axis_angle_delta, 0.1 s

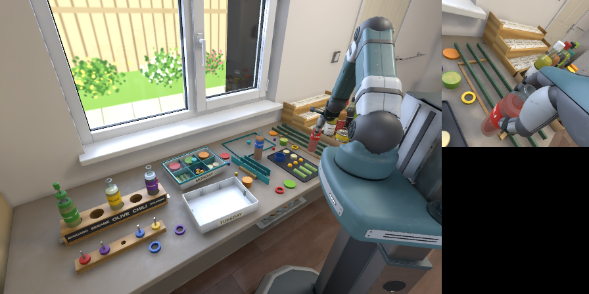R -6 -587 953, 17 -7 -98, -39 -92 0, 39, tips 15 21 124, 21 74 125, 4 74 125. Base. Camera 398 555 1518, 9 -84 -53, -99 -11 2

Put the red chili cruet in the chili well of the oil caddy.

position: 1.9 1.1 5.6; rotation: -0.02 0.01 1.00 1.6; gripper: 2.4; thumb: 0.2 2.3 -0.6; index: -0.1 -1.5 -0.4; middle: 0.0 -0.8 -0.2
base: 0.0 0.0 0.0
